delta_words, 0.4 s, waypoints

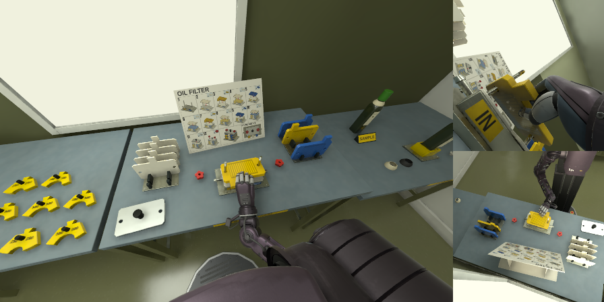R 57 521 304, 8 32 94, -24 -91 33, 8, tips 14 28 104, 17 49 105, 4 48 105, -10 45 102, -23 45 91. Base. Head -20 50. Camera 601, 0 77 64, 100 0 0

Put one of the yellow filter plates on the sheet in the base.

R down 12 near 1 tipnear 4 tipright 1 close 8t499538477i499476487m500489494r501495498l500500500 B500500500 E503500
